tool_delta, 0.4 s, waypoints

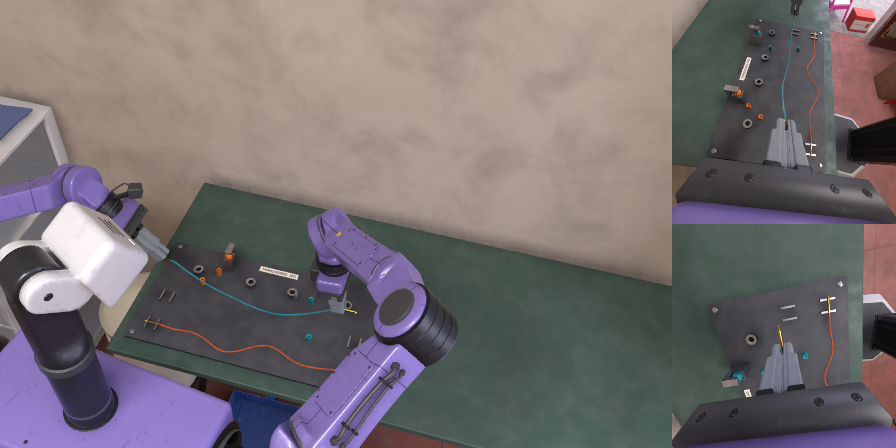R 49 1098 806, 9 100 -3, -26 0 -96, 2. L -316 1056 894, 68 71 -18, -26 0 -96, 2. Base. Camera 1196, 3 73 68, 100 -4 0

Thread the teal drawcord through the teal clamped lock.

R422439482501499499498 L610482426500500499498
